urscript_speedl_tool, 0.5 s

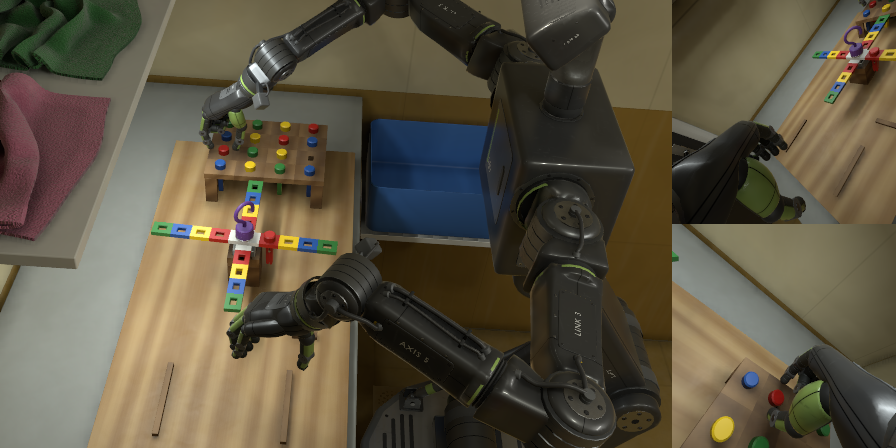R -168 1049 1373, 0 100 0, -100 0 3, 22, tips 15 22 125, 15 72 126, 7 44 74, -10 40 66, -21 39 59. L -27 931 750, 0 100 -2, 89 -1 -46, 66, tips 15 -6 124, 21 -87 125, 4 -87 125, -13 -87 121, -27 -87 110. Base. Camera 1161, 4 67 74, 100 -6 0

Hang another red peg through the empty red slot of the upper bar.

speedl(in_tool([-0.001, -0.001, 0.026, 0.00, 0.00, 0.00]), a=5) # right
rq_move(197) # right
set_thumb([0.000, 0.000, 0.000]) # right
set_index([0.000, 0.000, 0.000]) # right
set_middle([0.000, 0.000, 0.000]) # right
set_ring([0.000, 0.000, 0.000]) # right
set_little([0.000, 0.000, 0.000]) # right
speedl(in_tool([0.000, 0.000, 0.000, 0.00, 0.00, 0.00]), a=5) # left
rq_move(80) # left
set_thumb([0.000, 0.000, 0.000]) # left
set_index([0.000, 0.000, 0.000]) # left
set_middle([0.000, 0.000, 0.000]) # left
set_ring([0.000, 0.000, 0.000]) # left
set_little([0.000, 0.000, 0.000]) # left
set_base([0.000, 0.000, 0.000])
